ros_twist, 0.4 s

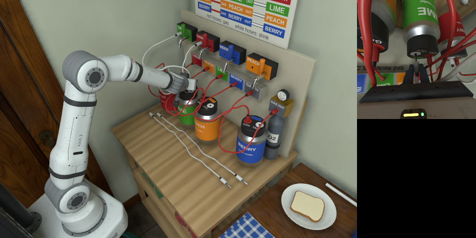R 735 -42 271, 79 20 -58, -25 97 0, 14. Base. Camera -83 -614 966, 57 47 -67, 56 -82 -9

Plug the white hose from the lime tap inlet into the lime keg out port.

twist: {linear: {x: 0.000, y: 0.000, z: -0.044}, angular: {x: 0.00, y: 0.00, z: 0.00}}
gripper: {position: 0.000}
cmd_vel: {linear: {x: 0.000, y: 0.000}, angular: {z: 0.000}}
